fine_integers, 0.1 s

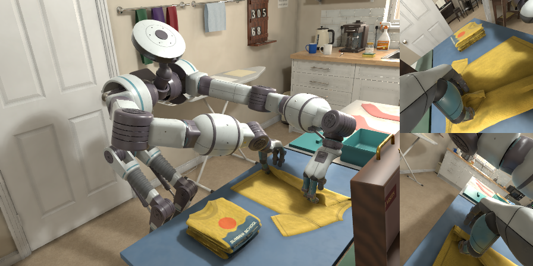R 708 17 827, 3 16 -99, 18 97 17, 47, tips 21 24 153, 30 91 154, 6 91 154. L 921 -97 839, 3 15 -99, 18 97 16, 47, tips 22 -25 153, 30 -92 155, 6 -91 154. Base. Camera 1148 -1053 1485, -55 73 -39, 81 58 -7
70793,1654,82691,2929,30983,2605,4665,2136,2420,15255,2979,9119,15441,585,9130,15430,92124,-9739,83881,2820,30985,2419,4660,2159,-2453,15314,3011,-9174,15502,596,-9134,15430,0,0,0

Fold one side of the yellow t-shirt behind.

70961,2185,82665,2927,30969,2631,4569,2139,2443,15246,2983,9113,15444,595,9220,15491,92123,-9762,83859,2820,30984,2413,4653,2148,-2410,15310,3015,-9166,15505,596,-9154,15436,0,-1,0
